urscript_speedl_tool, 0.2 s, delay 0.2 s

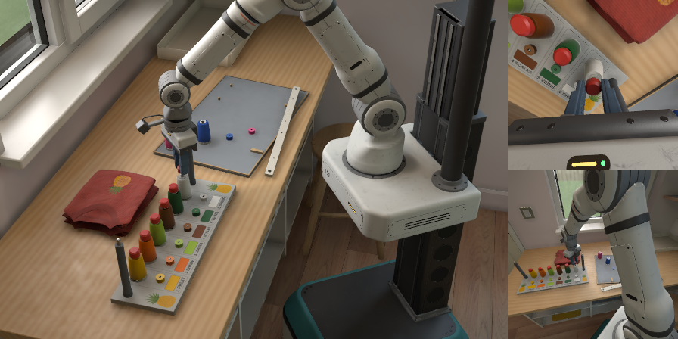R -206 1062 1444, -1 100 0, -50 0 87, 22. Base. Camera 1176, -1 60 80, 100 2 0

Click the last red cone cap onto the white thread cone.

speedl(in_tool([0.000, 0.001, 0.033, 0.00, 0.00, 0.00]), a=5)
rq_move(214)
set_base([0.000, 0.000, 0.00])
